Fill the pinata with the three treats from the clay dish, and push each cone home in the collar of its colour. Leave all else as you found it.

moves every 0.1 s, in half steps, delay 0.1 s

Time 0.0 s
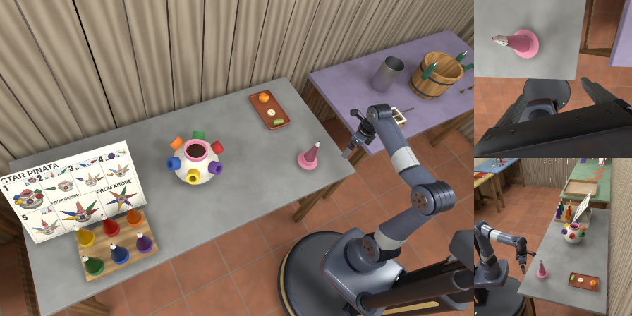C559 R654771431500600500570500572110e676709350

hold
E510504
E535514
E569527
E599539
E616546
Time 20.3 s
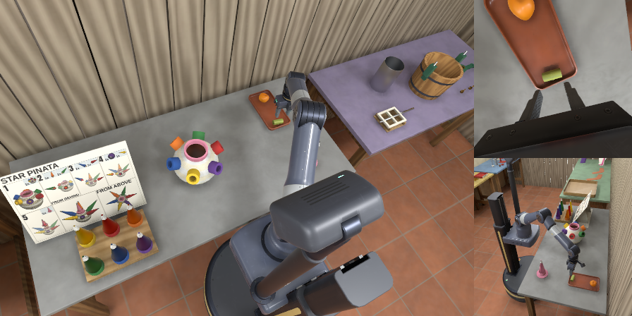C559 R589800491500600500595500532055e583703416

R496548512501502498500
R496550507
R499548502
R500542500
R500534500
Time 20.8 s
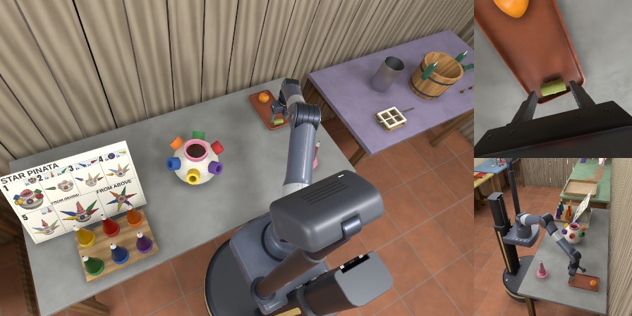C559 R589813493501600500595500531066e583712420

R500524500
R501516498
R501508498
hold
hold
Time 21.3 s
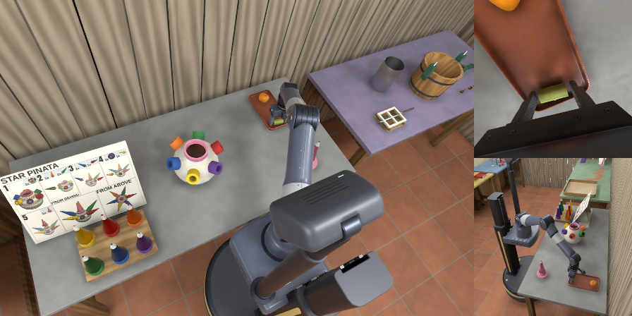C559 R589817493501600500595499531066e583714421

R500500500500500500477
hold
hold
hold
hold
hold
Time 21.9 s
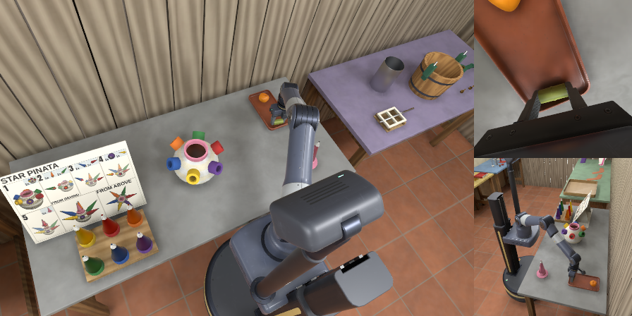C559 R589817493501600500595499531049e583714421

R499500497500500500492
hold
hold
R500500500
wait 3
R501474498
R499444497500498500500
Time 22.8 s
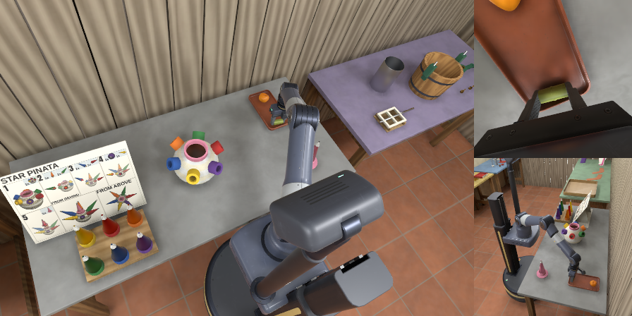C559 R589815493501600500595499531049e583713420

R489420490500496500500
R476408481497492501500
R456404464496482500500
R435412447493476501500
R422422437491472500500
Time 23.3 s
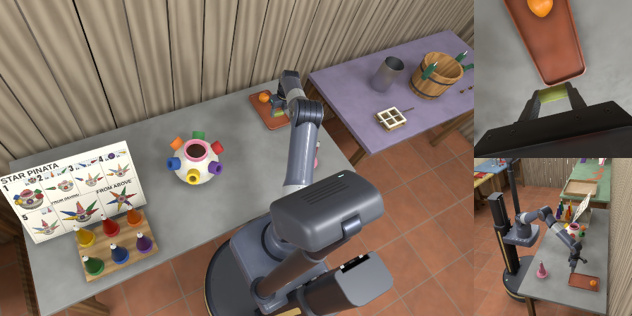C559 R579791485500600498591501543049e577695411

R418430433492468498500
R413438428494466499500
R411442427493466501500
R411446427493466501500
R410448427496464500500
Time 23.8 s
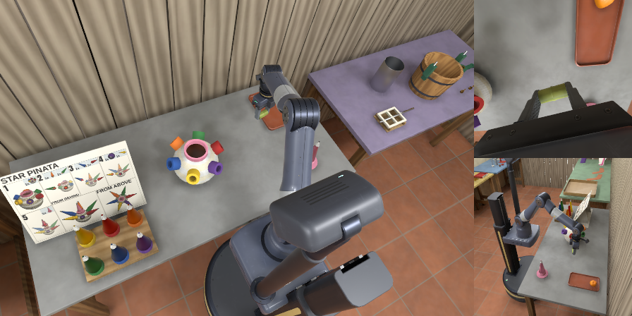C559 R555773466503600492573503568049e566679395

R410450425497464501500
R410450425499464502500
R408452426499462502500
R408454426501462503500
R408456426500462504500
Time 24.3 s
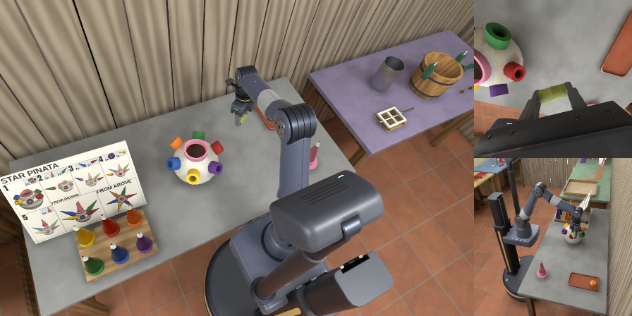C559 R530760446505600494544504590049e558668378

R407458423502462505500
R407466423504462505500
R406474425504462505500
R410498427504462506500
R418522433504464506500
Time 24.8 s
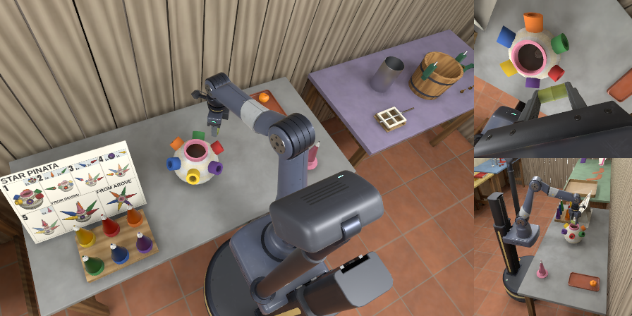C559 R504752426502600499509501600049e553664365

R448544457503478504500
R480554483501492503500
R497536496
R500512500
R502502501500500500500
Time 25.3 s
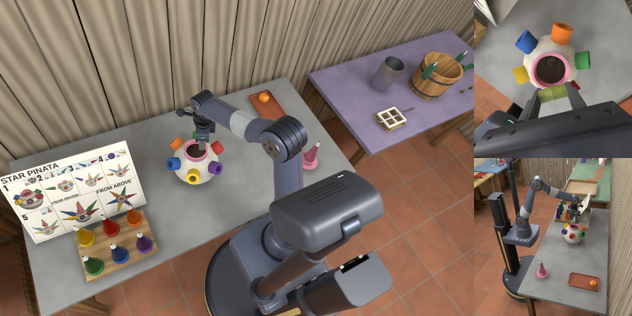C559 R497761420500600500499500600049e549665365

hold
hold
hold
R487512500
R475526501
R473536500
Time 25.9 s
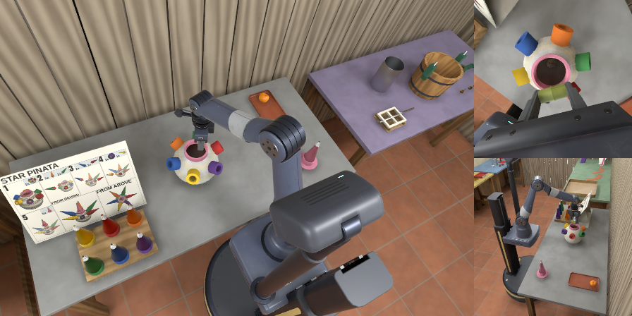C559 R494764420501600500499500600049e546667366

R480538499
R489540499
R496538500
R500534500
R503528499
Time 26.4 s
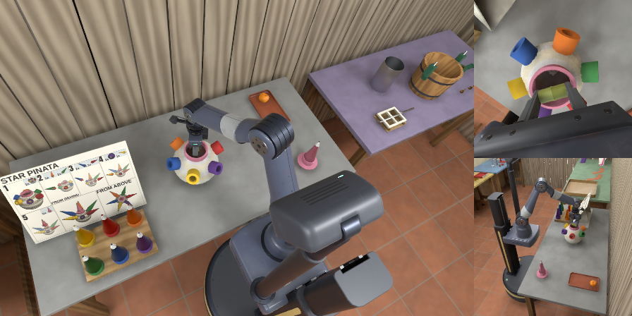C559 R491774420500600500499500600049e542670370

R502518501
R500510500
R500506500
hold
hold
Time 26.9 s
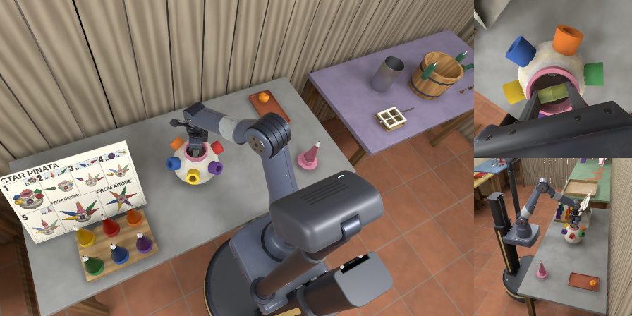C559 R491777420500600500498500600049e541671371

hold
R503500499500500500514
R503500499500500500505
R500500500
hold
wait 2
